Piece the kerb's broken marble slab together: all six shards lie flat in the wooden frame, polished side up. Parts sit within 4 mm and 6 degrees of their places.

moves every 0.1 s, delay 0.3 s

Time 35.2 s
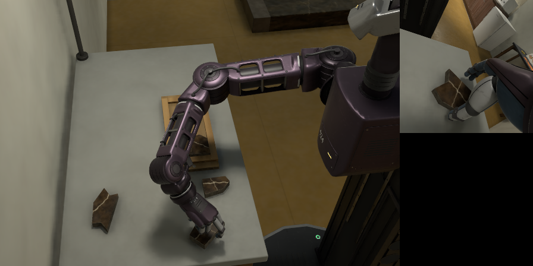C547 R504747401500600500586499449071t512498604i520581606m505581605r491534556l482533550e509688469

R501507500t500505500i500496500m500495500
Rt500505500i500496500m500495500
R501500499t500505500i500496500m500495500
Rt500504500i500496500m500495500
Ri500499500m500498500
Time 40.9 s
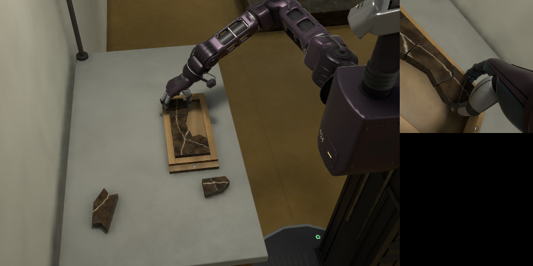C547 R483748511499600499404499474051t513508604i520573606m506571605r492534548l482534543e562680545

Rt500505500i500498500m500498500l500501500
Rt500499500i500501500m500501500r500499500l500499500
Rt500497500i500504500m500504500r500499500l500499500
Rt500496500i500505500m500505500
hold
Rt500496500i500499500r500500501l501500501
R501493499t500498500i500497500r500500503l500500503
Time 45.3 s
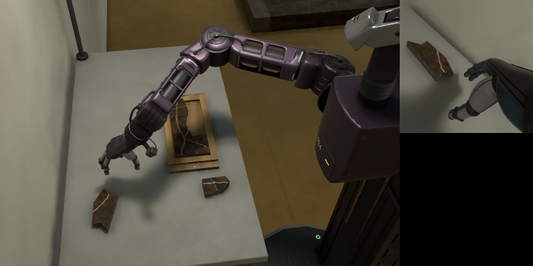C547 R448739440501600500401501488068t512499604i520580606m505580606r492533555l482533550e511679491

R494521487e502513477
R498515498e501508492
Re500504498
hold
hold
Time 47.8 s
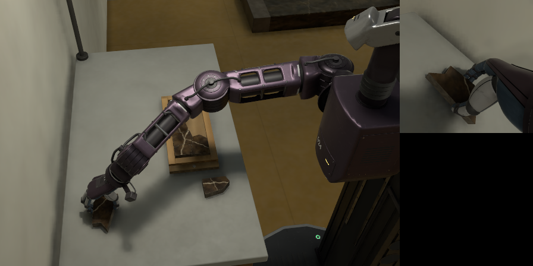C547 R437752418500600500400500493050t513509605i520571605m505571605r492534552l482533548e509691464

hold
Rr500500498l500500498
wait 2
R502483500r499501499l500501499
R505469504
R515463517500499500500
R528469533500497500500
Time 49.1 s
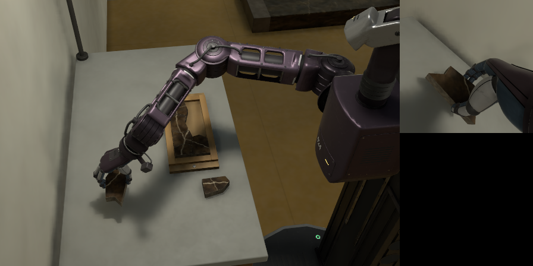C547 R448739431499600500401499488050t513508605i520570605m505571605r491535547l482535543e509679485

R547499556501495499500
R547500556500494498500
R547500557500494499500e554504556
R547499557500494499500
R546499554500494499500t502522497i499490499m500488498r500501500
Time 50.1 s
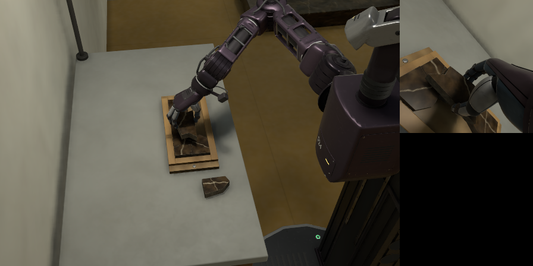C547 R492739486499600500405499470050t512508604i520570605m506571605r492536547l482535543e555681543

hold
hold
R500499499
hold
Rt503523496
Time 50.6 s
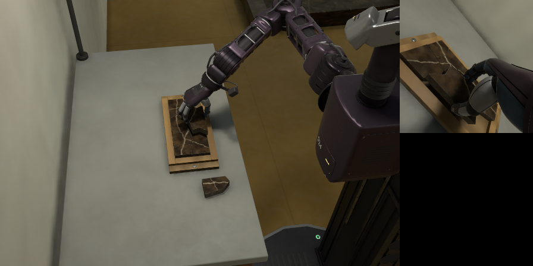C547 R498742493500600500405500468050t512508604i520570605m506571605r492536547l482535542e567686547

hold
hold
R500499498
hold
R500499499
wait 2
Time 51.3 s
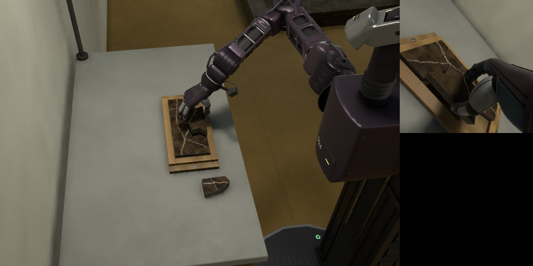C547 R498742493500600500405500468049t514508604i520570605m506571605r492536547l482535542e567686547

R500500499501499500500
R500501499501498500500t500522497i499489499
R500503500501498500500
R500504500
R500505499
R501505499500500501500
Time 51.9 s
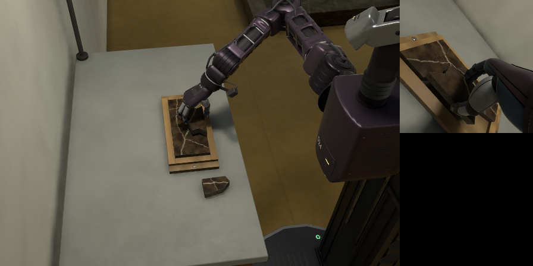C547 R498743493500600501406500466050t514508605i520570605m506571605r492536547l482535542e567686547

R501505499499500504500
R502503500498500507500
R503503500497500509500
R503504500496500509500
R502503499497500506500
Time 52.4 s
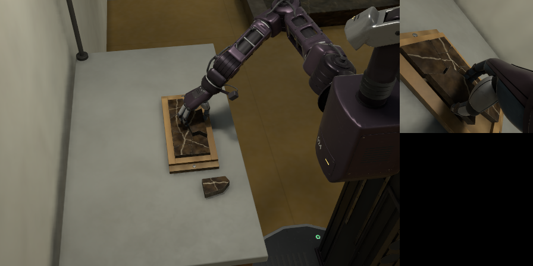C547 R498746493498600500406498466050t513508605i520570605m506570605r492536547l482535542e567686547

hold
hold
hold
Rt500513499i499495500m500494499
Rt500501500i500499500m500499500
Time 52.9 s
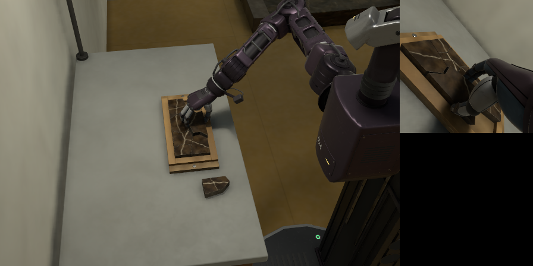C547 R498747493487599496407486466050t513508605i520570605m506570605r492536547l482535542e572688548

R500499499t500498500i500502500m500502500
Rt500497500i500504500m500504500
Rt500495500i500505500m500505500
Rm500503500
Rt500498500r500498502l500499501
R501493497501498500500r500498505l500498504
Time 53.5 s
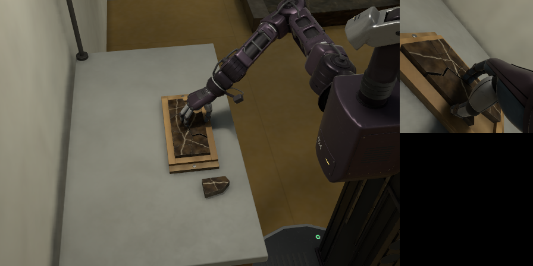C547 R498747493487599496407486466054t513505605i520572605m506572605r492536547l482535542e572688548

R502481493501495500500t500501500r500499504l500499503
R504477483502488500500r500500503l501499505
R507482470503479499500r500500502
R509491458504470498500l500499503
R511497451505465498500r500500502
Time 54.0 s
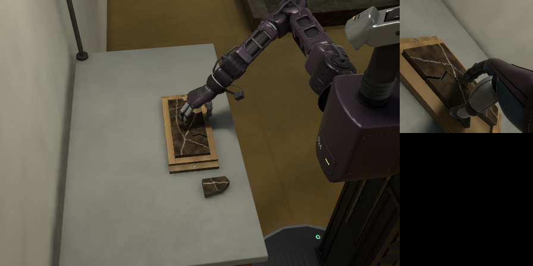C547 R499743492487599496409487462060t513502605i520575605m506575605r492534551l482534546e572688548

R512500450504463497500l500500501
R512500449504462497500r500500502
R512499449503463497500
R512500449503463497500e450485471
R512500449503463497500
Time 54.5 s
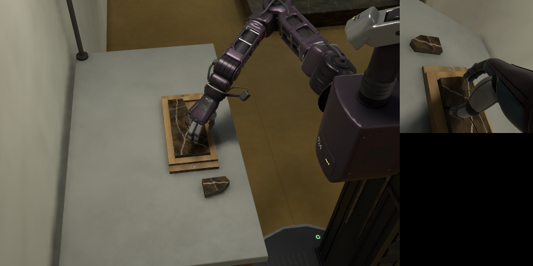C547 R503739471492600498441494419060t513502605i520575605m506575605r492534554l482533550e559684545

R512500450502463497500t499501500
R511504455501467497500
R510510461500471498500
R508516472500480499500
R505520485500489499500
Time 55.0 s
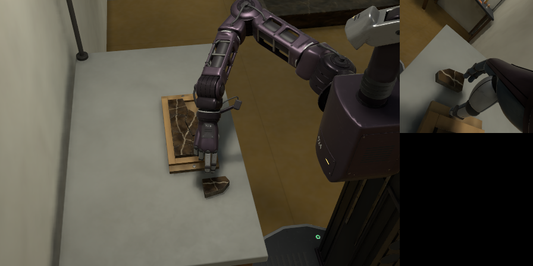C547 R509739446498600500500500400060t513503605i520575605m506575605r492534555l482533550e535678530

R502517495
hold
hold
R501500499
hold
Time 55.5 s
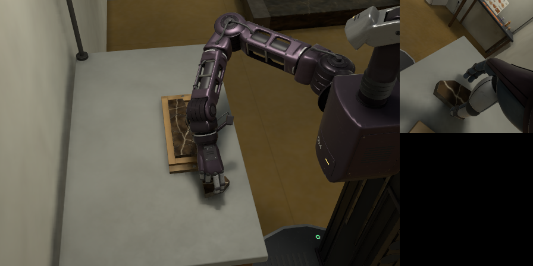C547 R511747437501600500524500403060t512503605i520575605m506575605r492534555l482533550e523683518

R501501500t500504500i500495500m500495500
R501507500
R501513500t500504500i500495500m500495500
R501512500t500504500i500495500m500495500e498503499
R501507500t500504500i500495500m500495500
Rt500504500i500495500m499500500
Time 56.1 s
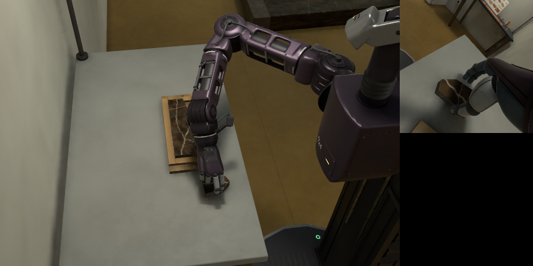C547 R511749437500600500524500403052t512506605i520571605m506571605r492534555l482533550e523684518

Rt500504500i500495500
Rt500499500i500499500m500499500
Rt501507499i500496499m500495499
Rt501515498i499492499m500491499r500500498l500500498
Rt502521496i499490498m500489498l501500498
Rt501520496r500500498
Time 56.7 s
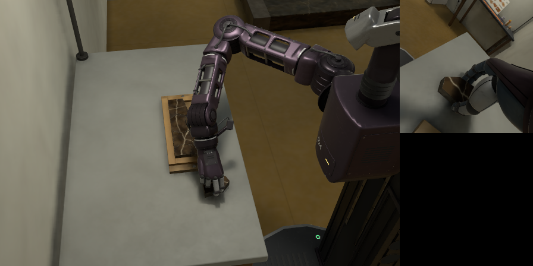C547 R511752437500600500524500403044t512510605i520566606m505568605r492534555l482533550e523685517

Rt501522496i499488498m500488497r500500498l501501498
Rr500500498
Rr500500498l500500498
Rm499489497r500500498l500500498
R501492500
R501477501500501500500r500500498l500500498
R498467511500508500500
R494467529500518500500
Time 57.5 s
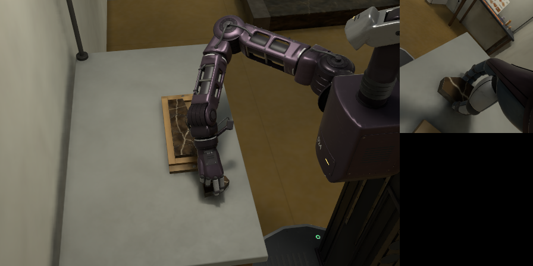C547 R511752437500600500524500403041t513512605i520564605m506566605r492534551l482533546e523685517

R491476548500528500500r500501499l500501499
R488487560500536500500e554496547
R487496565500539500500e559503543
R487499565501540500500e560509537
R486500566501540500500r499501499l500501499e558514530
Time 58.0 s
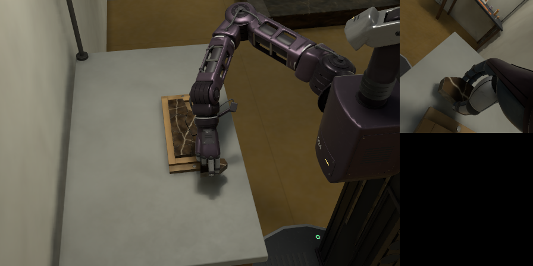C547 R510740445500600500508500400041t512512605i520564605m505566605r492534549l482533544e533679529

R486500567501540500500
R485500568501541500500
R486499567501540500500
R486500562501538500500
R488501555501533500500
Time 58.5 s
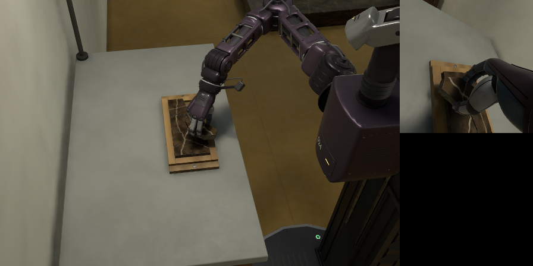C547 R503739481500600499439500421041t512512605i520564605m505566605r491535547l482535543e562684546

R490504543501526500500
R493510529501518500500
R496510516501510500500
R498506506501504500500
hold
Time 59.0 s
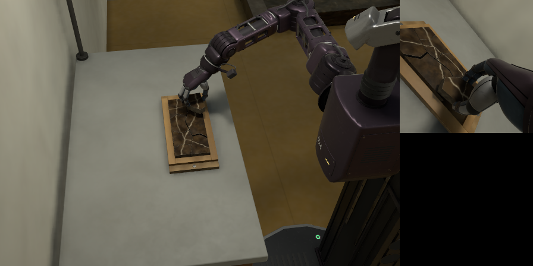C547 R497739510500600499405500468041t512512605i520564605m505566605r491535547l482535542e577688549

hold
hold
R500500498502500500500
R500500498506500501500
R499501498507500501500
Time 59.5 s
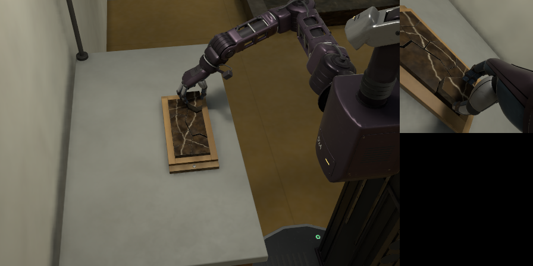C547 R496742514500600500403500477041t512512605i520564605m505566605r491535547l482535542e578688549

R499502499
R500503498
R501501497
R501501497498500499500
R500502499494500499500
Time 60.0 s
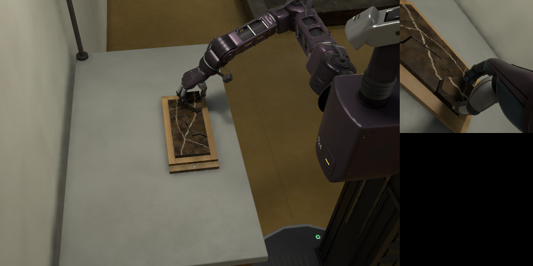C547 R496743514499600507403501477041t512512605i520564605m505566605r491535547l482535542e576688549

R500503500494500500500
R500503500496500500500
R501503499498500502500
R502502499498499506500e511506500
R503503500498499510500
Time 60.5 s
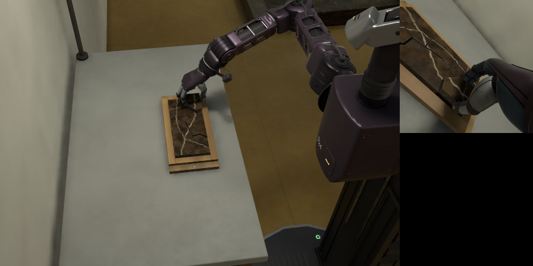C547 R496745514500600501403500477041t512512605i520564605m505566605r491535547l482535542e577688549

R503504500497500512500
R503504500498500509500
hold
hold
hold
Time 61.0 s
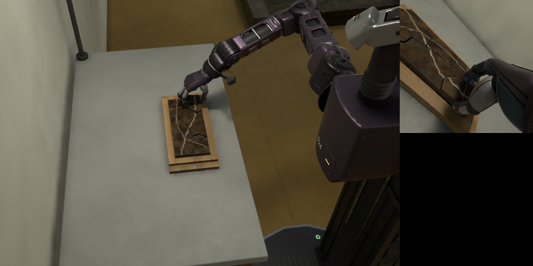C547 R496746514489599497403488477041t512512605i520564605m505566605r491535547l482535542e582690549

R500499499
R500498499
R499497500497500496500
R498497500495500491500
R497498499493499489500
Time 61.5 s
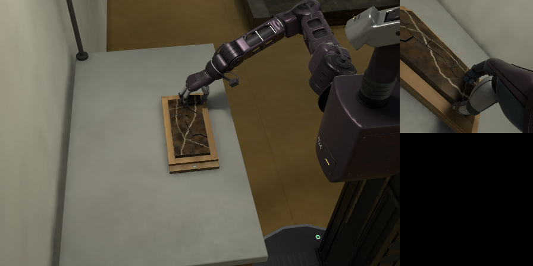C547 R496747514485599496404485477041t512512605i520564605m505566605r491535547l482535542e584691549

R497498499493499489500
R498498499496500493500
hold
hold
hold
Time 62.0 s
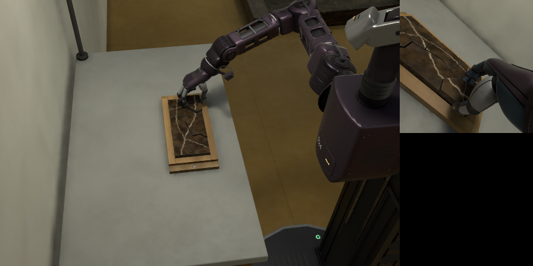C547 R496746514498599488403496477040t512512605i520564605m505566605r491535547l482535542e580689549

R500497498504500500500
R500497497507500502500
R501498497505500505500
R502501498500500509500
R503503500498500511500
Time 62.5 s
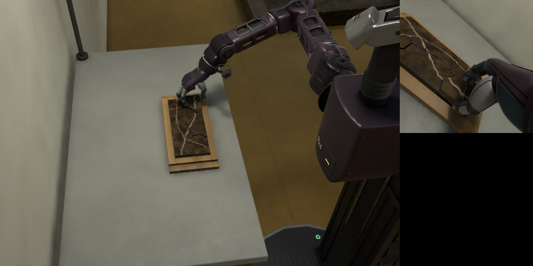C547 R496745514501599490403498477041t512512605i520564605m505566605r491535547l482535542e578689549

R503504500498500510500
R502503499498500507500
hold
hold
hold
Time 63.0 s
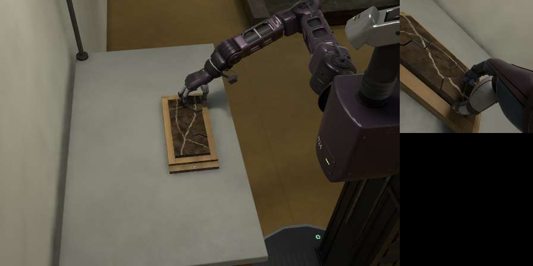C547 R496747514486599491404484477041t512511605i520564605m505565605r491535547l482535542e583690549

Rt501512498i500495499m500495499
Rt501500500i500499500m500499500
R500499499t500498500i500502500m500502500
Rt500496500i500504500m500504500
Rt500496500i500505500m500505500
Rt500497500i500505500m500503500r500500501l500499502
Rt500499500r500499503
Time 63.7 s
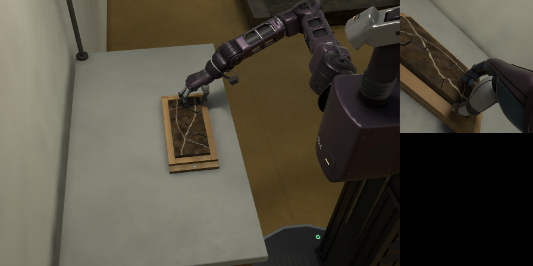C547 R496747514484598490404482477044t512509605i520565605m505567605r491535547l482535542e584690549

R500492499t500490500i500512500m500511500r501498504l501498505
R501477498t501483499i500519499m500519500r500499505l500499503e507502500
R503461496501500498500e508503500
R506449493503501496500r500500503l500500501e504503500
R511446490504502493500l501500501e497498500
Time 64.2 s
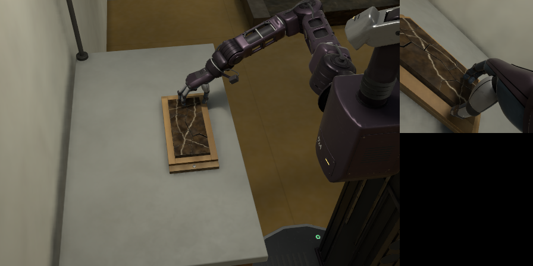C547 R496745514485598490404483477064t512501605i520577606m505577606r492534551l482533546e585690549

R515450487505503491500r500500502l501500501
R515459487506503491500l500500501
R513468488505503492500l500500501
R509479492504502494500l500500501
R504490495l500500501
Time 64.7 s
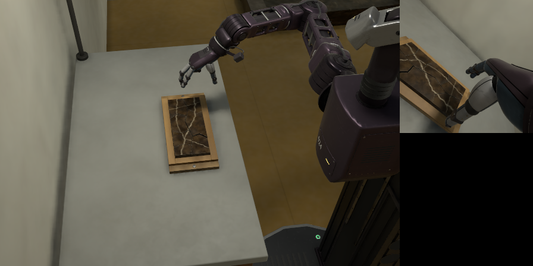C547 R501721510494600495402493480081t513489603i520589604m505589605r492534555l482533548e585690549

hold
Rl500500501
hold
hold
hold
hold
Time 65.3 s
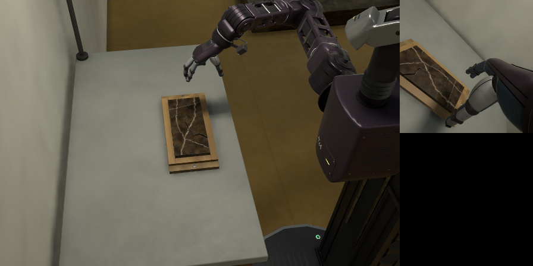C547 R504714508500600500402500482081t513489603i520589604m505589605r492534555l482533550e581687549

hold
hold
R499499498
hold
hold
R500500499
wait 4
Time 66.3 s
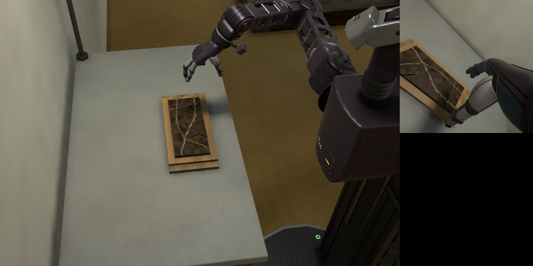C547 R504714508500600500402500482081t513489603i520589604m505589605r492534555l482533550e580687549

hold
hold
hold
hold
hold
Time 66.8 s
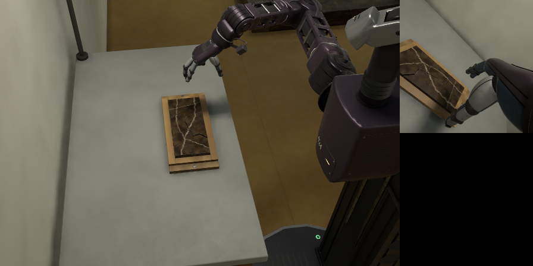C547 R504714508500600500402500482081t513489603i520589604m505589605r492534555l482533550e580687549

hold
hold
hold
hold
hold
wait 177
done
